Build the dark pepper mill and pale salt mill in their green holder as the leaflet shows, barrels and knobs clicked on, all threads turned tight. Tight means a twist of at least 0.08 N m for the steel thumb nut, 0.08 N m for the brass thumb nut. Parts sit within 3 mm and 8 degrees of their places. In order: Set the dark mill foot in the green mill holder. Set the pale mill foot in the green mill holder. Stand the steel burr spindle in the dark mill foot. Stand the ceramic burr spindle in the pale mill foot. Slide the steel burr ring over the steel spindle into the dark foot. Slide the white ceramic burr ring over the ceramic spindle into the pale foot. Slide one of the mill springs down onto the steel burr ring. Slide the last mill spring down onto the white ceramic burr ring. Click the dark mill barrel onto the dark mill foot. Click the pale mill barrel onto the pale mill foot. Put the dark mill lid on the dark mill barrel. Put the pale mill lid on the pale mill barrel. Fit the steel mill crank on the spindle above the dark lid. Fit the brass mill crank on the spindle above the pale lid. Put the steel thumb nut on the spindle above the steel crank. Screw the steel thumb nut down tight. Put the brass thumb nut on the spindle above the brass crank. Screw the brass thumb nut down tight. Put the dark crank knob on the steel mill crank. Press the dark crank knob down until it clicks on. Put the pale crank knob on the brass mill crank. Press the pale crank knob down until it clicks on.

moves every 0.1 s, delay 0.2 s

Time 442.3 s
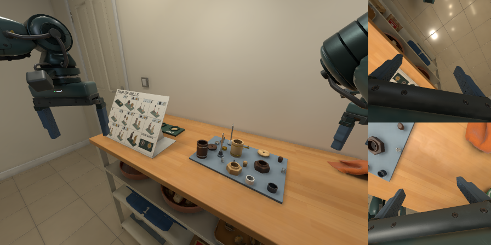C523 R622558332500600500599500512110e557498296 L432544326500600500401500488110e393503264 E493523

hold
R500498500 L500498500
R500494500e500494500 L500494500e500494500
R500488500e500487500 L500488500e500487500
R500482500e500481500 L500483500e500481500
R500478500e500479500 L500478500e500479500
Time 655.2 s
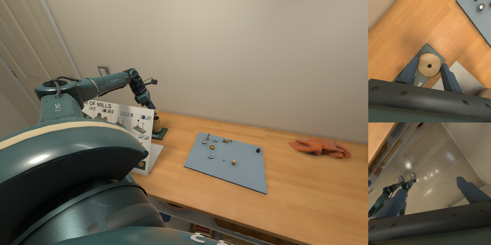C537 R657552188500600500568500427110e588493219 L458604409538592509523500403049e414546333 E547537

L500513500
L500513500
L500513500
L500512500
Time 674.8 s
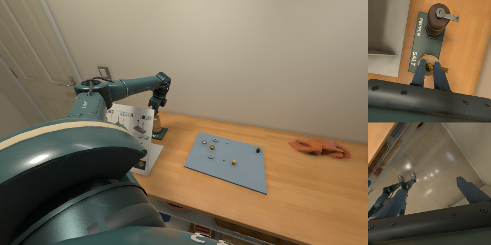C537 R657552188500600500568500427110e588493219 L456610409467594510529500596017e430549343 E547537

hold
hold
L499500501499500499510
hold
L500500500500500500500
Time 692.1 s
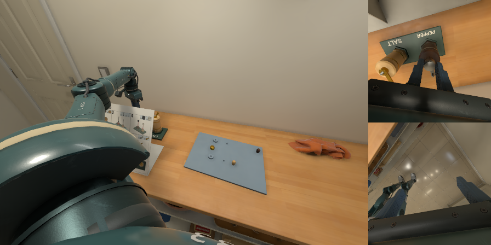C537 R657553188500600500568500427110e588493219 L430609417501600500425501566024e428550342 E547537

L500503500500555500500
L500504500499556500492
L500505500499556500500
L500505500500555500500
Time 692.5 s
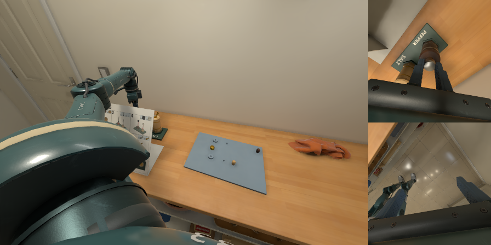C537 R657553188500600500568500427110e588493220 L430609417502600500486500599024e428550342 E547537

L500505500500555500500e498498500
L499505501500556500500e500497500
L499505501500556500500
L500505501500556500500
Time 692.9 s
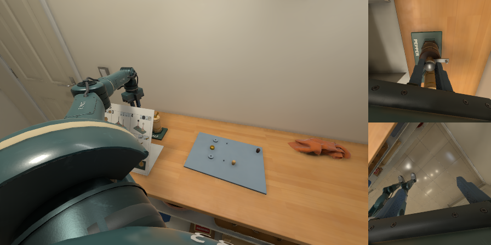C537 R657553188500600500568500427110e588492220 L430609417502600500561499579024e428549342 E547537

L500505500500556501500
L500505500500556500500
L499505501499555500500
L499505501499555500500
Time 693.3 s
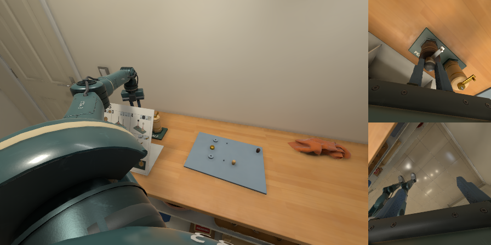C537 R657552188500600500568500427110e588493220 L430609417501600500599499511024e428549342 E547537

L500505501500556500500
L500505500500556500500
L500505500500556500500
L500505501500556500500
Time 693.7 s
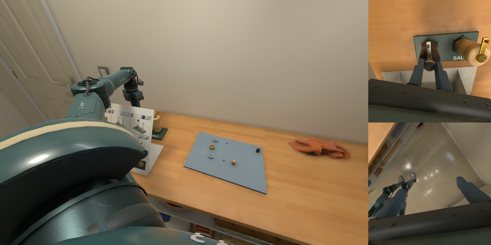C537 R657553188500600500568500427110e588493220 L430609417502600500577499437024e428549342 E547537

L500505501499555500500
L500505500499556500500
L500505500500556500500
L499505500500556500500
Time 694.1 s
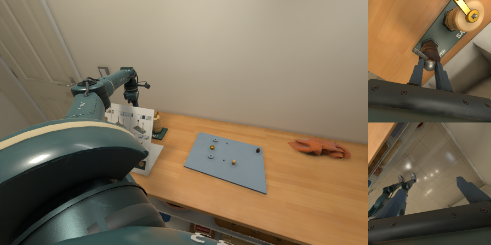C537 R657553188500600500568500427110e588493220 L430609417502600500498500400024e428550342 E547537

L499505501500556500500
L500505501499555500500
L500505500499552501500
L500505500500534501500
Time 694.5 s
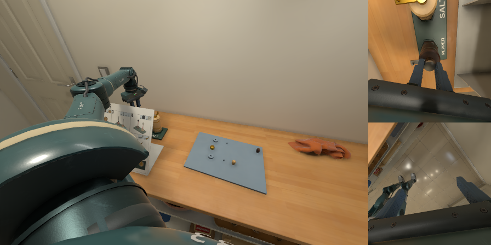C537 R657552188500600500568500427110e588493220 L430609417502600500434502425024e428550342 E547537

L500505500500513500500
hold
hold
L500504501499479500510
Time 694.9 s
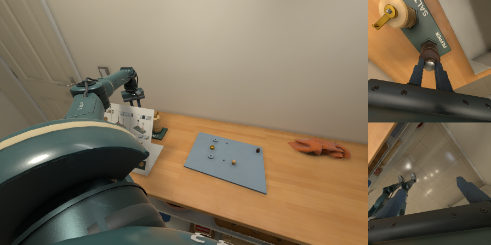C537 R657552188500600500568500427110e588493220 L430609417502600500411502455024e428550342 E547537

L500503501499456500507
L500501500500446500500
L500498499500446501500
L499497500500445500500
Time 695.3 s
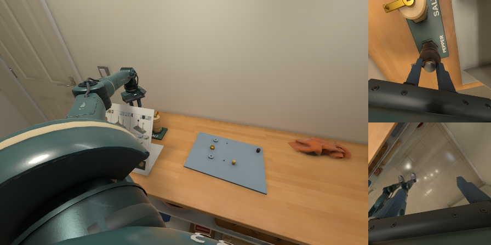C537 R657552188500600500568500427110e588492219 L430610417502600499435501424031e429550342 E547537

L500498501500445500500
L500499500500445500500e498497500
L500500500500445501500
L500499500500446501500
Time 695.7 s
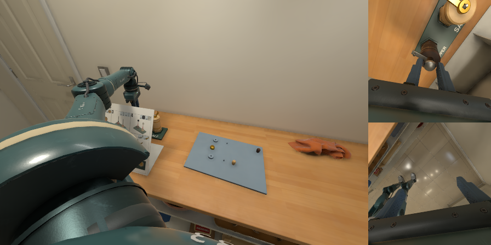C537 R657552188500600500568500427110e588492219 L430609417502600500520499402031e428550342 E547537

L501500500500446500500
L500500500501445500500
L499500500500445500500
L500500500500445500500
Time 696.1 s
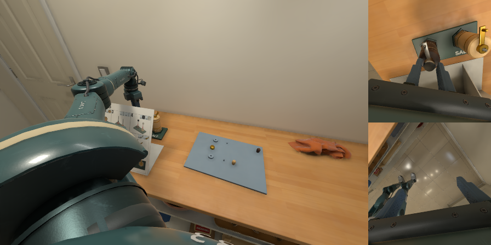C537 R657552188500600500568500427110e588492219 L430608417501600500584499445031e428549342 E547537

L501501500500445500500
L500501500500446501500
L500500500500446501500
L500500500500445500500
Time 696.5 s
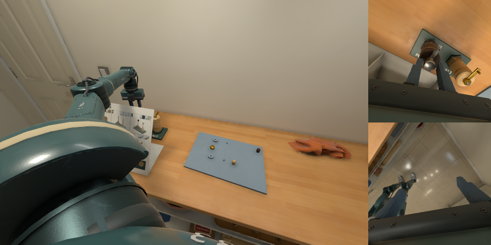C537 R657552188500600500568500427110e588492219 L430609417501600500599499512031e428549342 E547537

L500500500500445500500
L499500500500445500500
L500500500500446500500e499496500
L500500500500445500500
